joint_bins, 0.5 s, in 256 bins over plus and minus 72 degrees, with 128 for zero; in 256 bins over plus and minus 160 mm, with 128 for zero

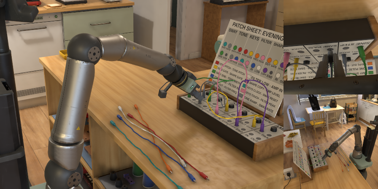R joints -16 10 -2 105 -27 23 36, 630 111 90, 71 -1 -71, 1 100 0, 11. Torso joints 269. Base. Camera -234 -982 677, 45 80 -39, 87 -49 0

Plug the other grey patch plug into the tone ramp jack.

127 129 127 130 126 126 131 1 128 128 128 128
